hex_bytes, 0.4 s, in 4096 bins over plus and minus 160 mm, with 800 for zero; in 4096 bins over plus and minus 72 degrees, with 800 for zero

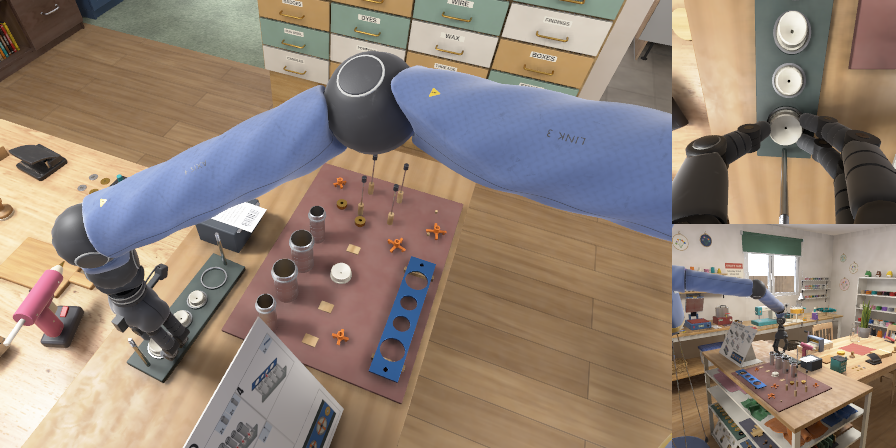R -339 865 406, -1 100 0, 90 0 -43, 35, tips 0 -29 176, 15 29 178, -15 29 178. Base. Camera 909, 2 77 63, 100 -2 0

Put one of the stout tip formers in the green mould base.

8027FF812800800800DE78007A0824800849818800853819800800800
